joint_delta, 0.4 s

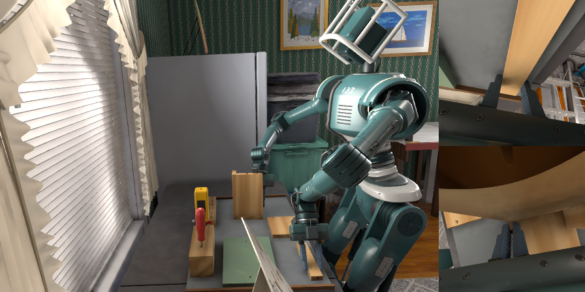R joints 55 45 -89 104 -107 49 152, 395 -92 807, 4 45 -89, 100 -9 0, 6. L joints 69 43 -123 115 49 -87 -2, 294 289 772, 1 50 -87, -100 1 0, 33. Torso joints 445. Base. Camera 555 1122 1351, 0 -97 -23, -100 1 -4

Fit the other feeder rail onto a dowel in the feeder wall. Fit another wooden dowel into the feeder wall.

R498499500496497496498494 L500500500500500500500467 B500500500
